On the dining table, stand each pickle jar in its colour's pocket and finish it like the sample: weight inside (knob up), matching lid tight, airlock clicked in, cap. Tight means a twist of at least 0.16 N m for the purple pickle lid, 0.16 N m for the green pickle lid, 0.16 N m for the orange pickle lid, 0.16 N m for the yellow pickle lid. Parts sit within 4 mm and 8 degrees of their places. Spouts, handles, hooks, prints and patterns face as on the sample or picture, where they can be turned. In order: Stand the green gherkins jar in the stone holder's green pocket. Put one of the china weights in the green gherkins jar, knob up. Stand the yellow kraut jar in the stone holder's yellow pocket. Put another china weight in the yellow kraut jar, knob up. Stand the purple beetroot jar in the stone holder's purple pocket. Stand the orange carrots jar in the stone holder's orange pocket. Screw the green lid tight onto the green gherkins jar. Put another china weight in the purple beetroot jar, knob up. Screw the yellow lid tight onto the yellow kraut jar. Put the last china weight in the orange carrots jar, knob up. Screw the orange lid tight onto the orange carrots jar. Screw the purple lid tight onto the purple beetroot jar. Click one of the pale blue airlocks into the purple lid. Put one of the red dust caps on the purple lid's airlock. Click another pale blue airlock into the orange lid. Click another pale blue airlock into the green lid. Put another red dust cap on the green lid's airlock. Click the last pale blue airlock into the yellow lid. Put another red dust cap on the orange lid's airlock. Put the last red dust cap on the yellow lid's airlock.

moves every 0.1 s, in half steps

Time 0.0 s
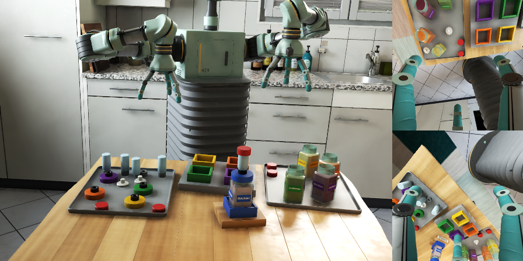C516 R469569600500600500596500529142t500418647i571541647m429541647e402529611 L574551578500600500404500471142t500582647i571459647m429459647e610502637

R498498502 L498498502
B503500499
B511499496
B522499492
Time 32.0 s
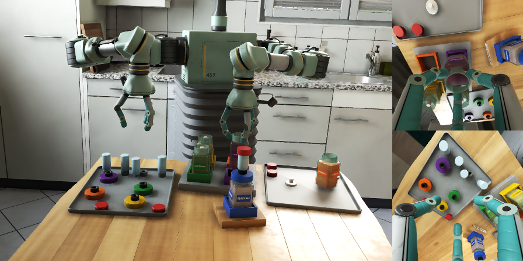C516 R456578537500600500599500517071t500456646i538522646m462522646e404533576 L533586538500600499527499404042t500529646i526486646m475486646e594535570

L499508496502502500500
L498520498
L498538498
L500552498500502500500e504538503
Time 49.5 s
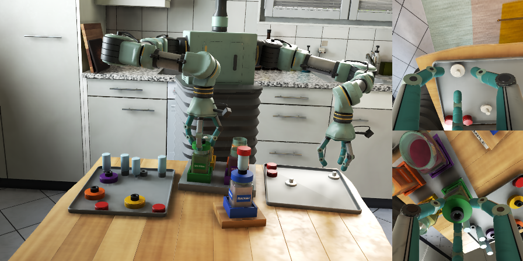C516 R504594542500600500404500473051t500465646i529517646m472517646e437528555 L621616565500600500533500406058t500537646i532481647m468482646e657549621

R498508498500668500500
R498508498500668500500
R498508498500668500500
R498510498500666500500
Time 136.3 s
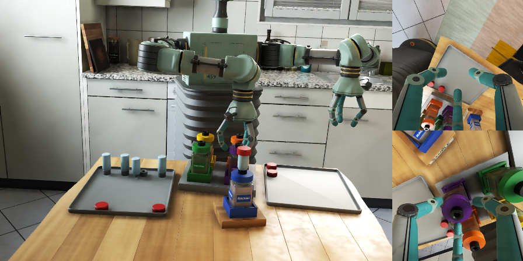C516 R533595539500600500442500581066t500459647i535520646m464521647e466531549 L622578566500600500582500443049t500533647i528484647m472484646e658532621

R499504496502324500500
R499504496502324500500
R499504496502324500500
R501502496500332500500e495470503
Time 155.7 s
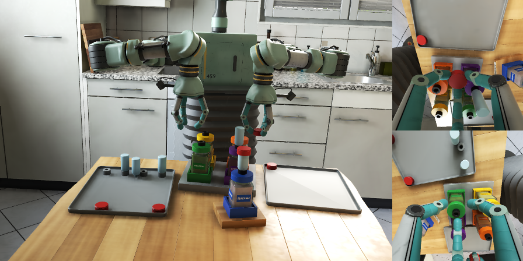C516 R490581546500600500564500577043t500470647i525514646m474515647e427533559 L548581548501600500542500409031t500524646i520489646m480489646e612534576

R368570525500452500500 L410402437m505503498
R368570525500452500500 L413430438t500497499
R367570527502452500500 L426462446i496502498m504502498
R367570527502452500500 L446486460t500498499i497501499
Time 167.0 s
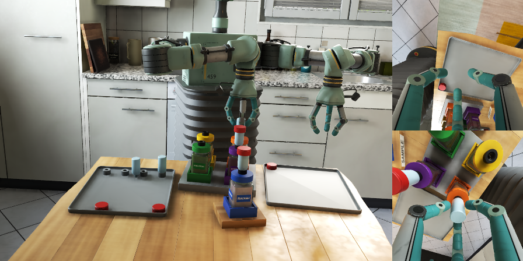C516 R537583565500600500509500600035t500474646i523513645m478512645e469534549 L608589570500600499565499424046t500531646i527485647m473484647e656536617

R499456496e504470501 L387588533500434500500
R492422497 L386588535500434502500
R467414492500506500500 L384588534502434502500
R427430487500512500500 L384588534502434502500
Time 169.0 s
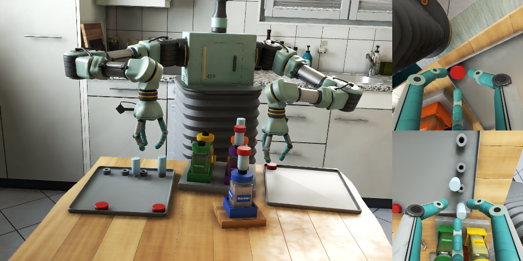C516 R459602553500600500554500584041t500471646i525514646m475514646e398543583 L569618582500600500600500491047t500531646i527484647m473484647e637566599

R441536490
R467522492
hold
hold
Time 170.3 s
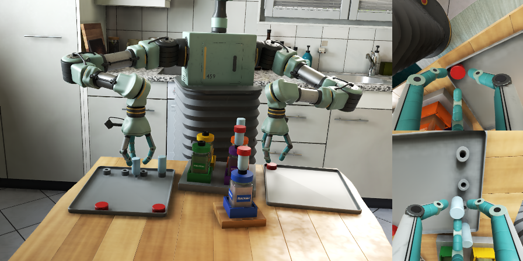C516 R452614552500600500557500582041t500471646i525514646m475514646e395547588 L569618582500600500600500491047t500531646i527484647m473484647e637566599

hold
hold
hold
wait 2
Rt500505500i497498500m504498500
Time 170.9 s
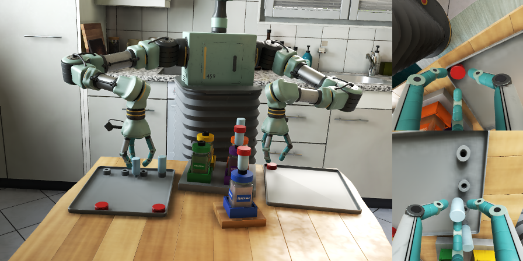C516 R452615552500600500557500582041t500471646i525514646m475514646e395548588 L569618582500600500600500491047t500531646i527484647m473484647e637566599

R502502498
hold
Rt500505500i497498500m504498500
Ri497498500
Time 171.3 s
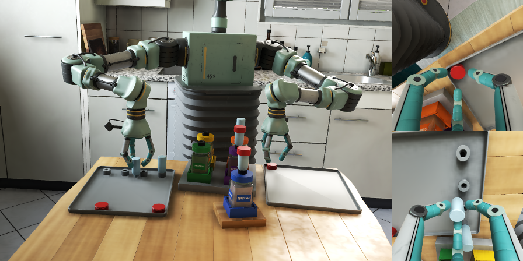C516 R452615552500600500557500582032t500477646i522512646m479512646e395548588 L569618582500600500600500491047t500531646i527484647m473484647e637566599

Rm503498500
Rt500501500i500500501m501500500
Rt500506498i493496497m508496497
Rt500513494i485491492m516491492
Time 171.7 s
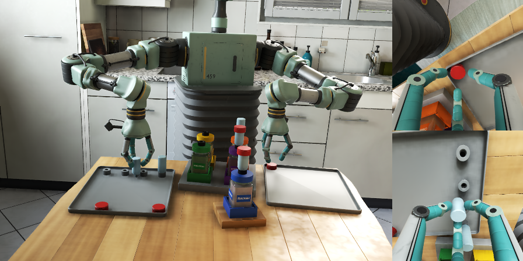C516 R452615552500600500557500582027t500479646i520511646m481511646e395548588 L569618582500600500600500491047t500531646i527484647m473484647e637566599

Rt500510496i488493494m512493494
R501494496
R501480496
R507454495
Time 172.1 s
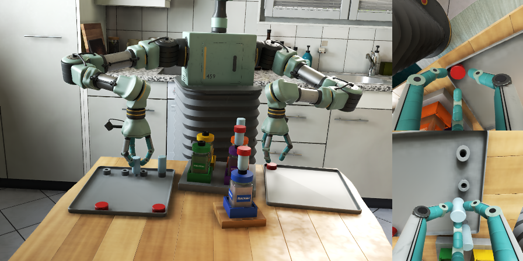C516 R452615552500600500557500582023t500481646i518510645m483510646e395548588 L569618582500600500600500491047t500531646i527484647m473484647e637566599

R517422495i490495496
R538398490m510493495
R568388486
R593390480502502500500
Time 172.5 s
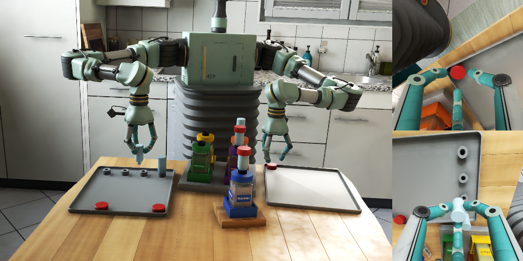C516 R455602552500600499557501582023t500481646i518510645m483510646e397543584 L569618582500600500600500491047t500531646i527484647m473484647e637566599

R612398475t500508497i491495496m510494495
R623404473
R629408472
R633412473500500500500m509494495
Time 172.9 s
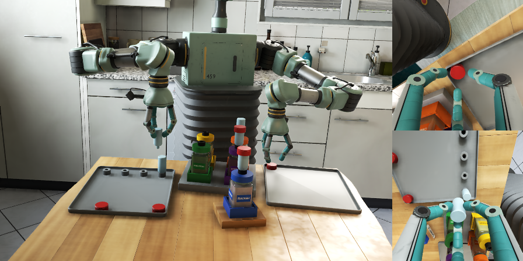C516 R472587548500600500558500582023t500481646i518510645m483510646e409538571 L570618582500600500600500491047t500531646i527484647m473484647e637566599

R635416473
R635426473t500507497i492495497m508494496
R635442473
R622464475
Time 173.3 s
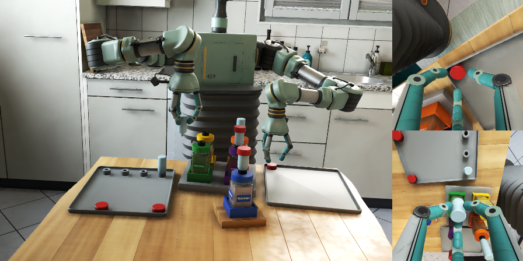C516 R491575544499600500558500582023t500481646i518510646m483510646e427532559 L570618582500600500600500491047t500531646i527484647m473484647e637566599

R597488479
R568504486
R536510490t500506497i493496496m508495496
Ri493496497m507495497
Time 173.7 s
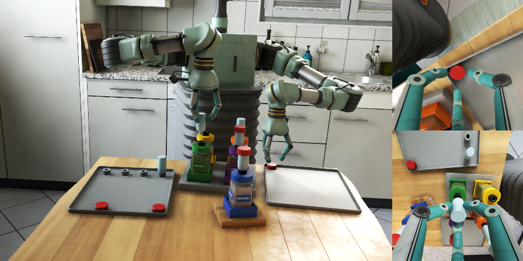C516 R504574542499600500558500582023t500481646i518510646m483510646e438530554 L570618582500600500600500491047t500531646i527484647m473484647e637566599

hold
R503504496t500508497i492495497m509494496
Rt500509496i490494495m511493494
hold
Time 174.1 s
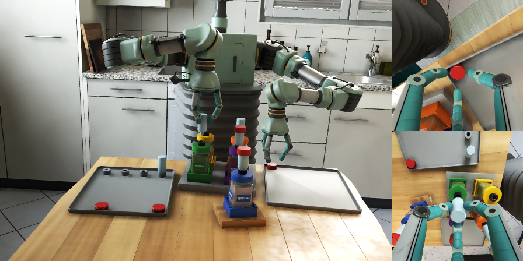C516 R504574542500600500558500582023t500481646i518510646m483510646e439530554 L570618582500600500600500491047t500531646i527484647m473484647e637566599

R503506496t500514493i483490491m518489490 L501508496
R503514496t500521488i475486483m526485482 L502516498
R501524496t500522487i474485482m527484481 L503526496
R501536496t500522488 L503538496
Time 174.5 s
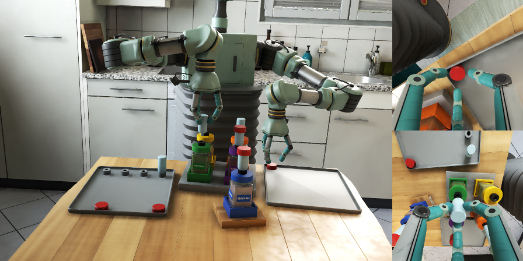C516 R505575542500600500558500582021t500482645i517510645m484510645e439531554 L570619583500600500600500491047t500531646i527484647m473484647e637567600

R501544496t500523487i473485482m528483480 L504538489
R501548496t500524486i472484480m529483478 L507530481
R501548496 L511516471
R501546496 L513508464
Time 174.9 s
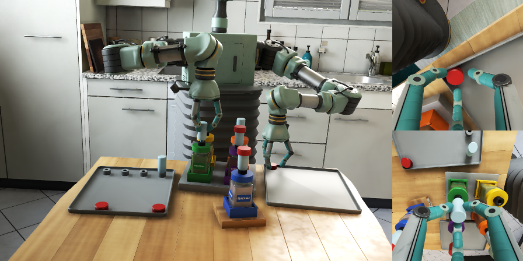C516 R504581542500600500558500582021t500483645i517510645m484510645e438535554 L571623581500600500600500491047t500531646i527484647m473484647e637569601

R501544496 L513506464
R502544498 L512506466
R500546498t500525485i469482478m531482477
Rt500527483i467481475m533480474 L505508485
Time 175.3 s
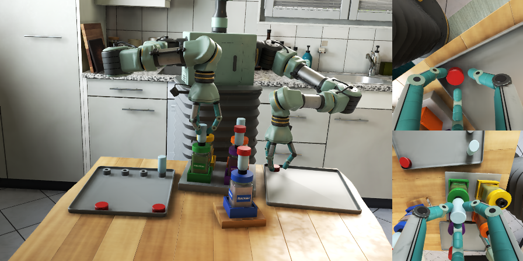C516 R504583542500600499558501581021t500483644i517509644m484510644e438537554 L572623577500600500600500491047t500531646i527484647m473484647e637568601

R501538496t500529481i465480472m535479471 L499512496
R501532496t500530480i464480470m536479469 L498516502
R501522496t500531480i463480470 L498516502
R503506496m536478469 L498512500
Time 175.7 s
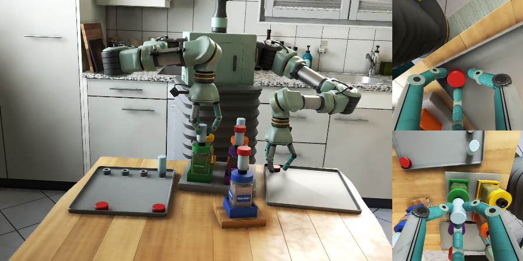C516 R504583542500600499558501581020t500483644i517509644m485510644e438537554 L572625577500600500600500491047t500531646i527484647m473484647e637569601

R502496498
R502490498
R502488498
hold
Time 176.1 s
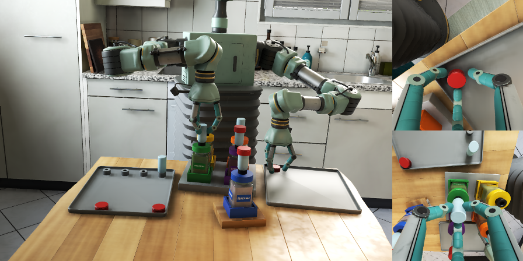C516 R504583542500600500558500582020t500483644i517509644m484510644e438536554 L572625577500600500600500491047t500531646i527484647m473484647e637569601

hold
hold
hold
hold
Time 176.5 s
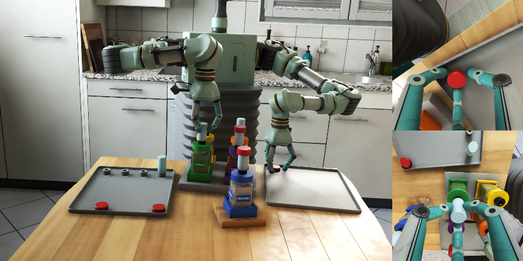C516 R505582542500600500558500582020t500483644i517509644m484510644e438535554 L572625577500600500600500492047t500531646i527484647m473484647e637569601

hold
Rt500530481i464480470m536479469
hold
L500504498
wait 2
R501508496t500516492i480488488m520488488 Lt500496500i495503500m505503500
R501514496t500500499i499500500m501500500
R501516496t500499500i501501500m499501500 Lt500495500i495503500m505503500
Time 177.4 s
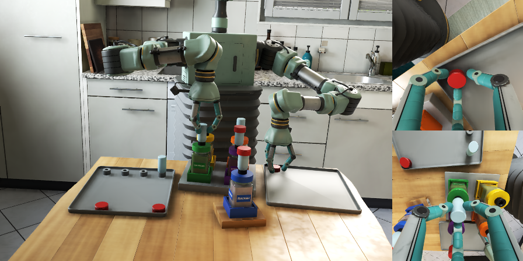C516 R504582542500600500558500582024t500481645i518510645m483510645e438536554 L572625577500600500600500491039t500528646i523486647m476487647e637569601

Rt500498500i502501500m498501500 Lt500499500i499501499m502501499
Rt500497500i502502500m497501500 L500504498t500493498i491506496m510505496
R502504498t500494500i504503500m495503500 Lt500486495i482511491m518510491
R503492496t500492501i506504501m494503501 Lt500481492i477513488m523513488
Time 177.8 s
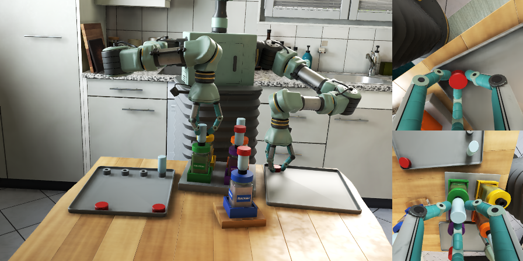C516 R504583542500600500558500582032t500476645i522512645m479512645e438536554 L572625577500600500600500491030t500524646i519489645m481489645e637570601

R500472498i504503501 L500502498t500485494i481510491m518510491
R496438497m496502501 L498488498t500488495i484509493m515509493
R485412495i501501501 L497470495t500490496i486507494m513508494
R449418491t500499501 L488436490t500491497i488506495m511507495
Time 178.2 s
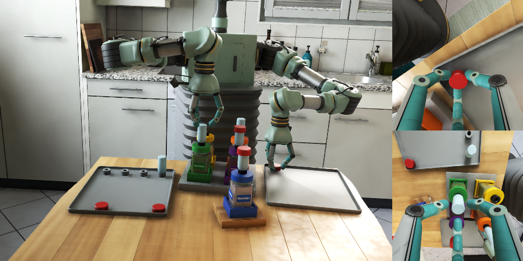C516 R504574542500600500558500582041t500471646i525514646m475515646e438532554 L572623577500600500600500491029t500524646i519489646m481489645e637569601

R409442488 L475406483t500493497i490505496m510505496
R375482484 L457384476t500494497i492505496m509504496
R357512483 L442370470t500494498i493504497m508504497
R351530482 L433364464t500495498m507503497
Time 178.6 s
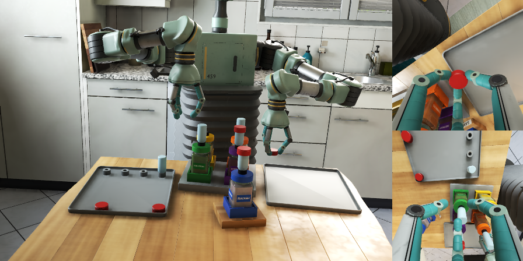C516 R487570540500600500558500582042t500471647i525515647m475515646e426527560 L566606574500600500600500491030t500525646i519489646m481489646e633560593

R351538484 L432362462t500493497i491505496m508505496
R354540484 L430362461
R365538484 L429364463m509505496
R389532486 L429364463t500492497i490506495m510506496
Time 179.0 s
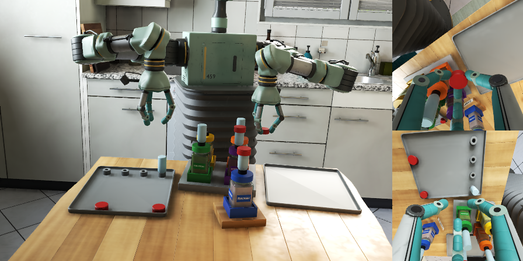C516 R465576538500600500558500582042t500471647i525515647m475515646e410529571 L556586569501600500600499492030t500524645i519489646m480489645e624547583

R419526490 L426368460t500491497i488507494m512506495
R450516493 L411392452t500490497m512507495e403412450
L392422442e387432452
L376456433t500491497e366454452
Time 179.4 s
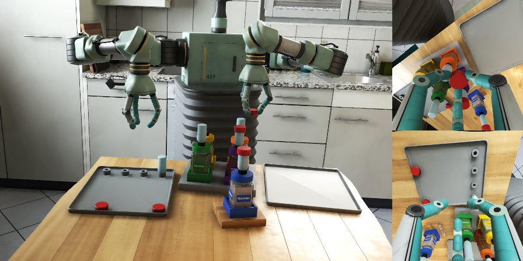C516 R457578537500600500558500582042t500471647i525515647m475515646e404531576 L542570562501600500600500491030t500524646i519489645m481489646e610533575

L365478427t500492497i490506496m510506496
L359494426t500493497i491505496m509505496
R503504496 L359502426t500494498i493504497m508504497
L363506427t500495498i494504497m507503497
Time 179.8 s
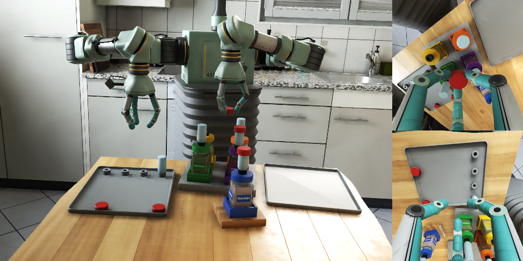C516 R456578537500600500558500582042t500471647i525515647m475515646e403530576 L524568553501600501600499491030t500525646i519489646m480489646e589529569

L370510430498502502500i494503498m506503498
L394516443t500496499
L424522458
L456518474t500496498
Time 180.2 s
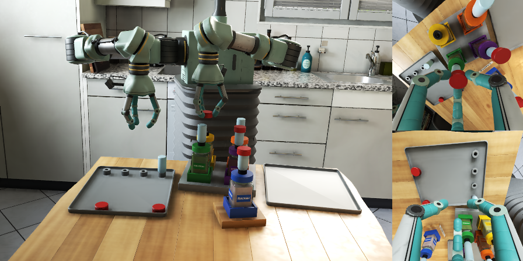C516 R456578537500600500558500582042t500471647i525515647m475515646e404530576 L507569544501600500600499491031t500525646i520489646m480489646e570527568

Li494503498m505503498
Lt500497499i495503498m504503498
Lt500496499m505503498
Lt500494498i492505496m508505496
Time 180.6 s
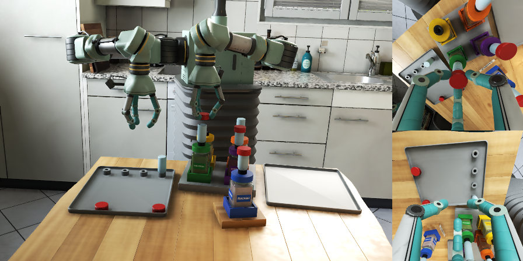C516 R457578537500600500558500582042t500471647i525515647m475515646e404530576 L504571543500600500600500491031t500525646i520489646m480489646e567528568

hold
L499504496t500492497i490506496m510505496
L497512493t500486494i483509491m517509491
L495524491t500481491i477513487m522512487
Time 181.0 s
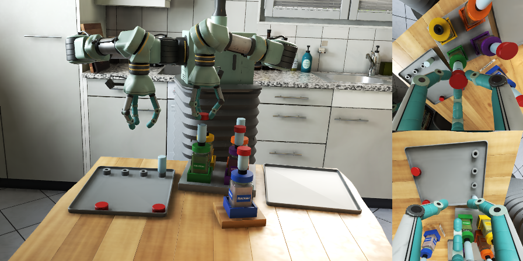C516 R457578537500600500558500582042t500471647i525515647m475515646e404530576 L504571542500600500600500491029t500524646i519489645m481489645e567528568

L495534491m522513487
L497538493m522513487
L499540496i477513486m523513486
L501540496t500481491
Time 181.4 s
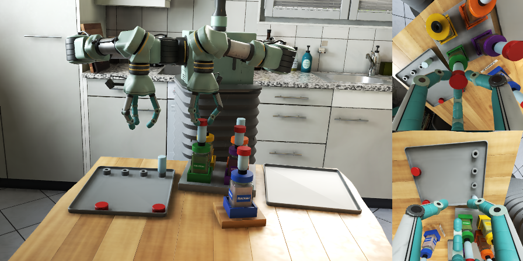C516 R457578537500600500558500582042t500471647i525515647m475515646e404530576 L503576542500600500600500491029t500524645i519490645m481490645e566531568

L503542496i477514486m524513486
L501542496t500481491i476514485m525514485
L501540496t500479490i474516483m527515483
hold
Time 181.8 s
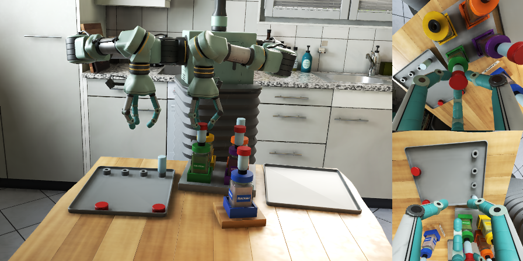C516 R457578537500600500558500582042t500471647i525515647m475515646e404530576 L504579542500600499600500491028t500524645i518490645m481490645e567534568

L501518496t500478489i473516482m528516482
L501514496t500477488i472516481m529516481
L501512496t500476488i471516481
L499508496
Li471517480m529516480
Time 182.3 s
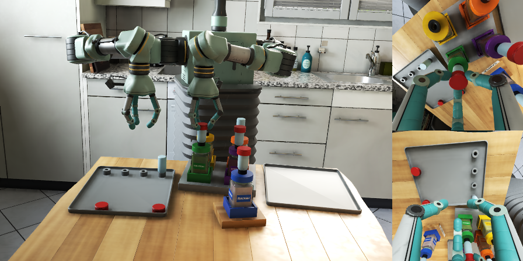C516 R457578537500600500558500582042t500471647i525515647m475515646e404530576 L504579542500600499600500491028t500523645i518490645m481490645e567534568

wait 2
Lt500482492i477513487m523513487
Lt500494498i492505497m508505497
Lt500501500i501500500m499500500
L501510496t500502500i501499500m498499500
Lt500502500i502498500m498498500
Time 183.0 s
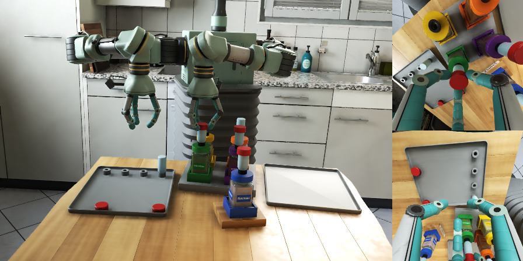C516 R457578537500600500558500582042t500471647i525515647m475515646e404530576 L503580542500600500600500491033t500527645i520489645m479489645e566534568

Lt500503500i503498500m497498500
Lt500514501i514492501m488492501
Lt500518501i516490501m485491501
Lt500512501i513492501m487492501
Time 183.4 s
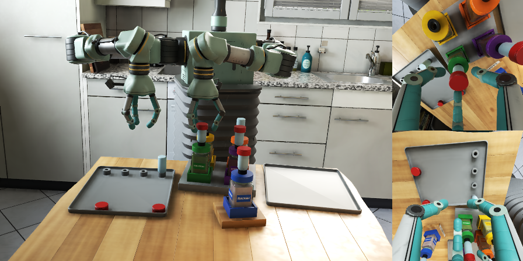C516 R457578537500600500558500582042t500471647i525515647m475515646e404530576 L503580542500600500600500491061t500541646i533481646m468482646e567535568

hold
hold
hold
R502504498 L501500496
R508512503500502500500 L505486497
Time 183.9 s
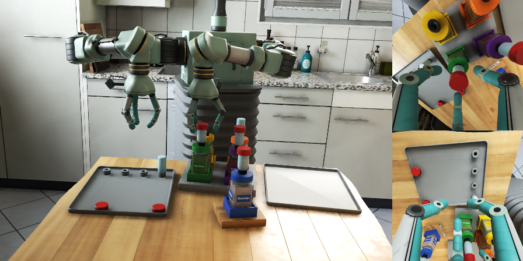C516 R457578537500600500558500582042t500471647i525515647m475515646e404530576 L503580542500600500600500491069t500543647i537479646m463479646e567535568

R516524513 L513470498
R530546528500504500500 L540450505
R543568544500506500500 L571440513
R555590558500508500500 L608448519
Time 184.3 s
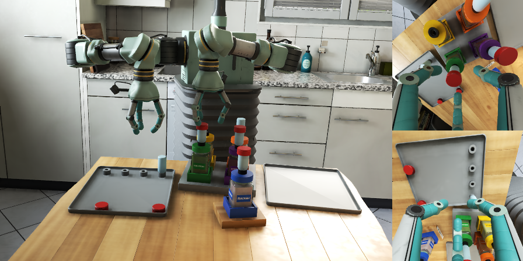C516 R460584541500600500559500580042t500471647i525515647m475515646e404533576 L509573543500600499600500491069t500543647i537479646m463479646e571531568

R562602566500510500500 L636466524
R563606568500510500500 L654482527
R562600566 L660492528e656500526
R549582553500508498500 L661500530e656504536
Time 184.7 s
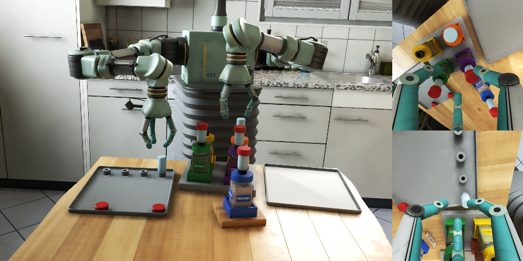C516 R468597550499600500563501578042t500471647i525515647m475515646e406542575 L528569547500600499600500491069t500543647i537479646m463479646e592528570

R537562541 L661506532e652508545
R522538524 L661512532e651508555
L661516530e647508565
L661518530e643508574
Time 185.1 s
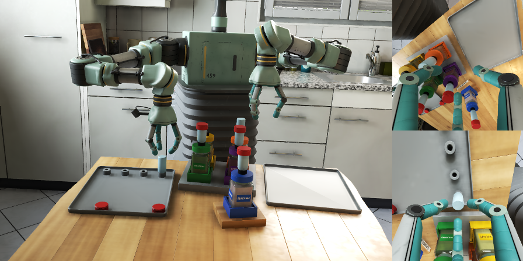C516 R472605556500600500565500576042t500471647i525515647m475515646e407547574 L554570552500600499600500491069t500543647i537479646m463479646e614531576

L661520530
L661522530
R503504496 L661522530
L661520530
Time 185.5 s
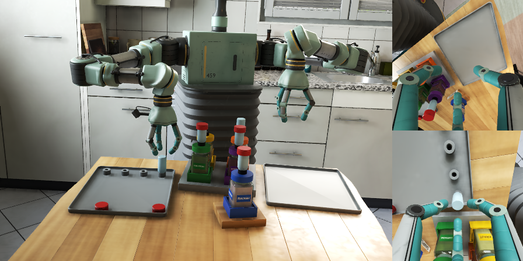C516 R473605556500600500565500576042t500471647i525515647m475515646e407547574 L578573557500600499600500491069t500543647i537479646m463479646e633532589

L661520530
L661520530
L659520530
L655520529
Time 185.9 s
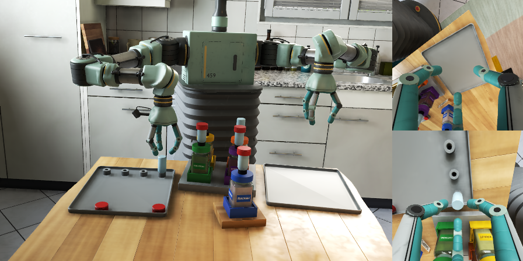C516 R473605556500600500565500576042t500471647i525515647m475515646e407547574 L601576562500600499600500491069t500543647i537479646m463479646e649533605

L647520528
L622518522
L593514516
L557508508
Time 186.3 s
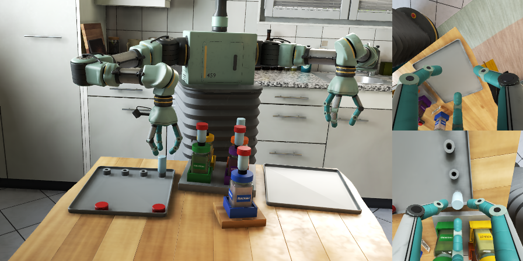C516 R473605556500600500565500576042t500471647i525515647m475515646e407547574 L618578565500600500600500491069t500543647i537479646m463479646e657533618

hold
hold
hold
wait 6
R498510498
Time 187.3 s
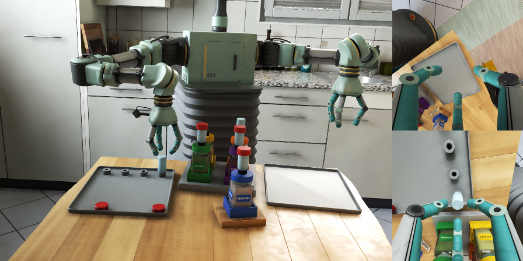C516 R473605556500600500565500576042t500471647i525515647m475515646e407547574 L621578566500600500600500491069t500543647i537479646m463479646e658533621

R498520498
R498538498
R498552498
R500554498
